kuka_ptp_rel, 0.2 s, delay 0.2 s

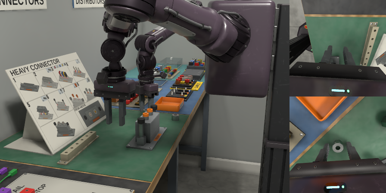R joints 106 54 -125 114 -66 0 -86, 415 -246 20, 0 0 -100, -80 60 1, 48. L joints 126 55 -123 130 -75 13 -113, 371 216 132, 0 0 -100, 100 -8 0, 31. Torso joints 740. Base. Camera 11 1108 464, 28 -92 -26, -96 -29 0

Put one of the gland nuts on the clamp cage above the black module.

R: PTP_REL {A1 0.05, A2 0.15, A3 -0.02, A4 0.28, A5 0.06, A6 -0.30, A7 0.09}
R: GRIP(0.0)
